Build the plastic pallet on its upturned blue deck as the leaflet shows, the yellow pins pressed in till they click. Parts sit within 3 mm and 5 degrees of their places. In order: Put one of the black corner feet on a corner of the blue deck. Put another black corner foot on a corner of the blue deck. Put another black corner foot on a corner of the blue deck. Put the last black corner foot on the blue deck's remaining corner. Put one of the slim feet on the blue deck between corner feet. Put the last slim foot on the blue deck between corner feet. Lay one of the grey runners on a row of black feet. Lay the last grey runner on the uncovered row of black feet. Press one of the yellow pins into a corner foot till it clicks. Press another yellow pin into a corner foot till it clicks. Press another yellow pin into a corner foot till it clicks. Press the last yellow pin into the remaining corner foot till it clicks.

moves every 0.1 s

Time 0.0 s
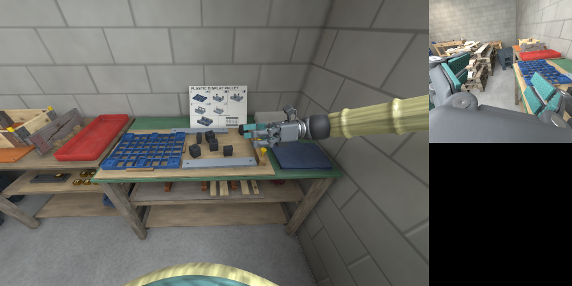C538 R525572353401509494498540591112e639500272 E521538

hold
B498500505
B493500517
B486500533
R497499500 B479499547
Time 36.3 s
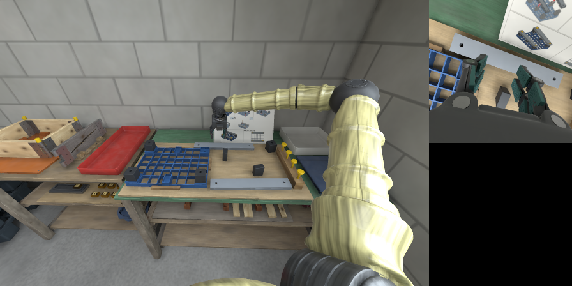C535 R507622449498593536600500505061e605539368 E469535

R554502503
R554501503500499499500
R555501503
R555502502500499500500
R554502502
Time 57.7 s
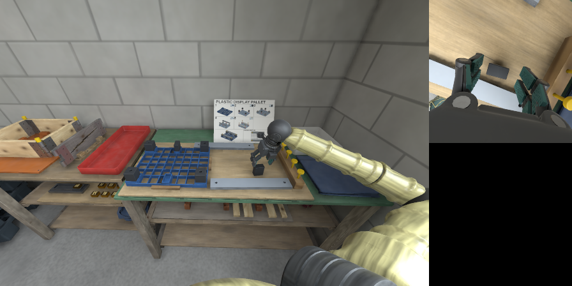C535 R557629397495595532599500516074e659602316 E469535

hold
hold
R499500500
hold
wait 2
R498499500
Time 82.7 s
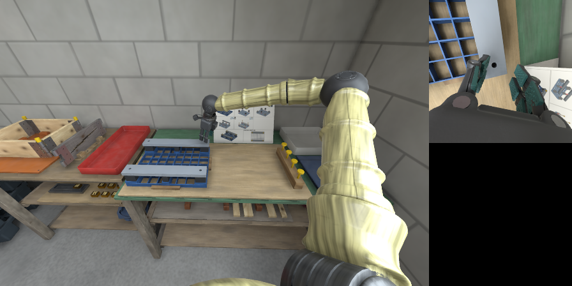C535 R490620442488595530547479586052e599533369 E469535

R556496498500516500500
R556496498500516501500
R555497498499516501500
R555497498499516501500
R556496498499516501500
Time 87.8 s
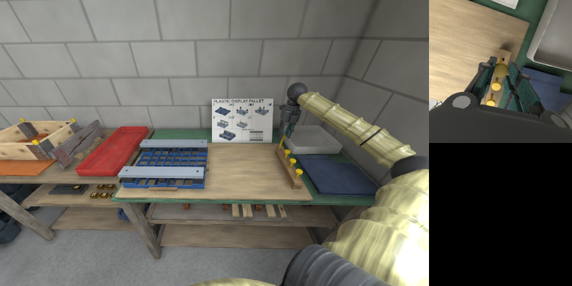C536 R592613433501600504600499497026e647584328 E469535

R453486502514500498500
R446490502515500498500
R444492502514500499500
R443492502513500500500
R443492503510499501500
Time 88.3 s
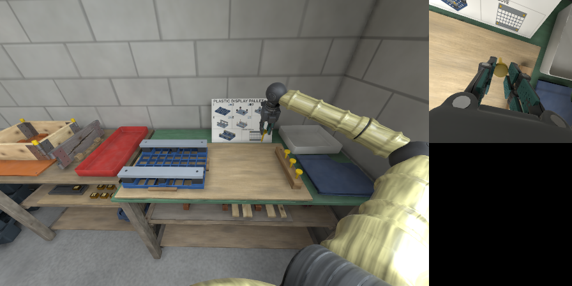C536 R563608434504596529600497496026e643575333 E469535

R444493503506499502500
R445494503503499503500
R446494504501499503500
R447495504500500504500
R447495505500500504500
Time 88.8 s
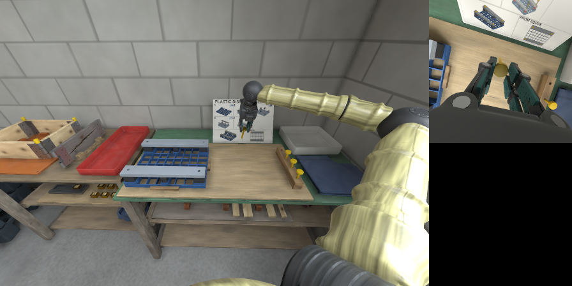C535 R537604438500595532600501497026e635553347 E469535

R448496505499499504500
R450496505498499504500e468476521
R451496506496500503500e463476523
R450497505493500502500e456473524
R445494503490499500500e448472525
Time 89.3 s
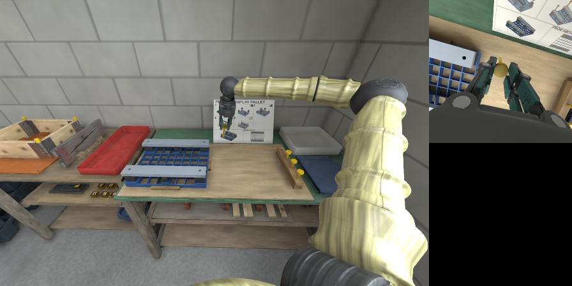C535 R509601440496597524600505498026e615536359 E469535

R443492500488499499500
R443491499486500498500
R447494500486500498500
R462502501489500498500
R479511502493500499500
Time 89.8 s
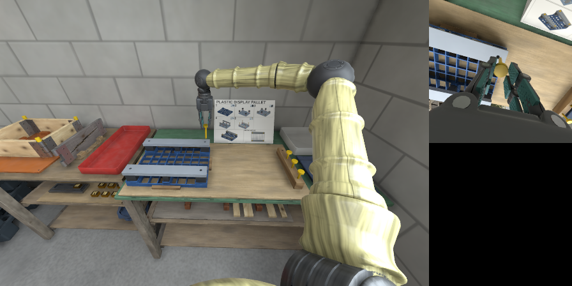C535 R485600441501600501600499497026e585526373 E469535

R492509501
R497502499499500501500
R499498498
hold
R500501500
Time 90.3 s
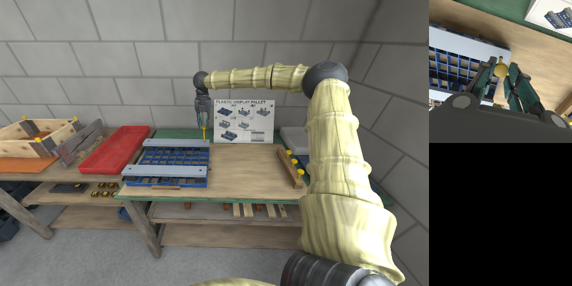C535 R483601442500600499600500497026e582527374 E469535

R500507499500500499500
R499513497500500498500
R499516498
R499515500
R500509500
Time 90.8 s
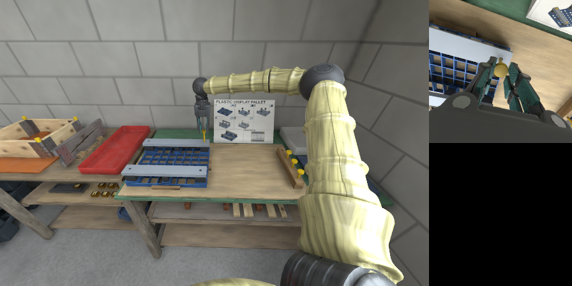C535 R483608441502600499600498497026e581529375 E469535

hold
hold
hold
hold
hold
R500508499500500500490
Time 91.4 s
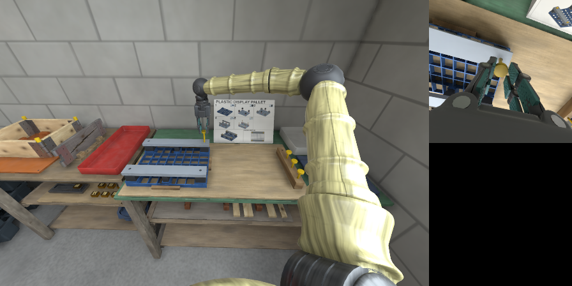C535 R483609441501600499600499497026e581529375 E469535

R500516499
R499520500
R499520500
R499521499
R500524499
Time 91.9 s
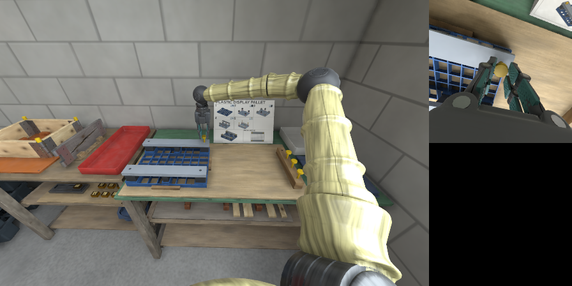C535 R483618441502600500600498497026e580532377 E469535

R500527500
R500526500
R500523500
R499520500
R500515499
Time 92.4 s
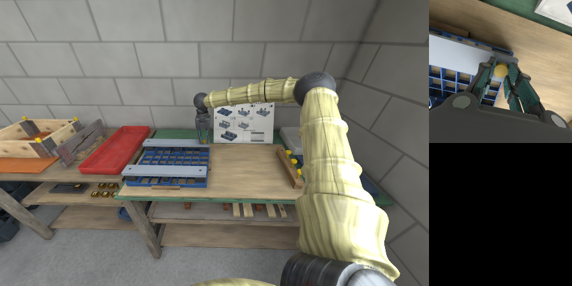C535 R483625442502600501600499497026e579535379 E469535

R500515499
hold
hold
R500510499
R500506499
R500502499
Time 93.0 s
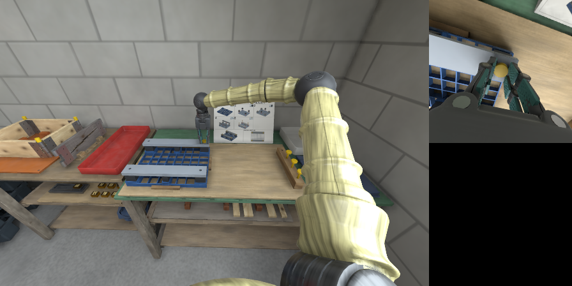C535 R483625441502600500600498497026e579535378 E469535

R500499499
hold
R500498499
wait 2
R500498499499500500516
hold
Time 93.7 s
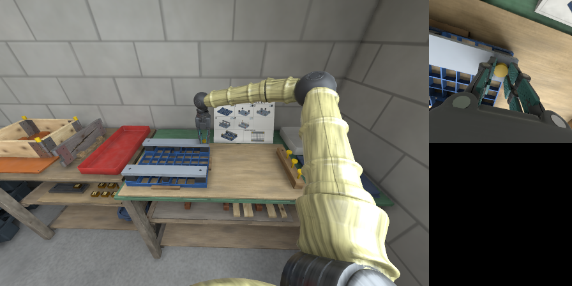C535 R483625441501600499600499497026e580535378 E469535

hold
hold
R501494500501500500500
R503483499
R516479496505500501500e525496490
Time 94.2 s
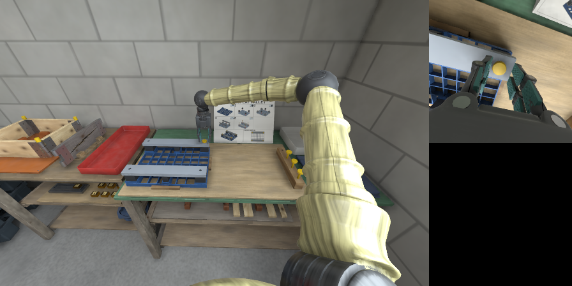C535 R484623441501600499600499497042e581534377 E469535

R535487493511500502500
R549495491515500503510
R553499490515500503500
R551499490513500502500
R550499489511500501500
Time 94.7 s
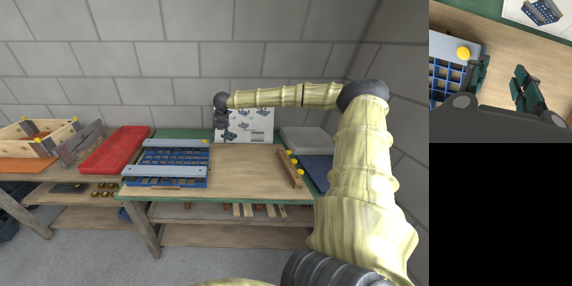C535 R508618437496597523600504498052e612538363 E469535

R551499489508501500500
R553499489505501499500
R552499490503501497500
R553500490501501496500
R552499489500500496500
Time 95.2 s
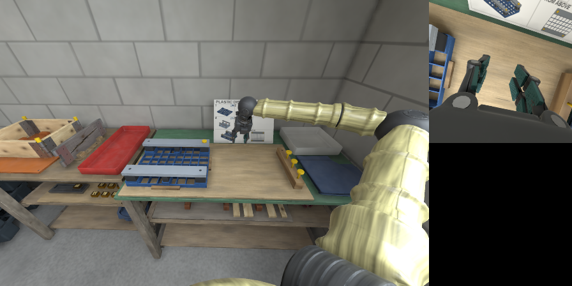C535 R536618431498594533600503497052e638557347 E469535

R552499489499500496500
R552499489499501496500
R552499489498501497500
R553500488496501497500
R553499488493501498500e512543476
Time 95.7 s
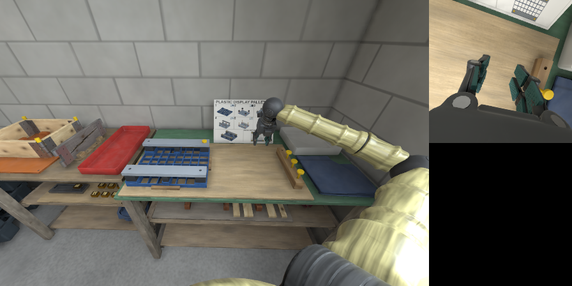C535 R564617425502595531600499497052e652587331 E469535

R553500488490500499500e510528478
R552499488487500500500
R551499488485500500500
R549497488485500501500
R541498489487500501500
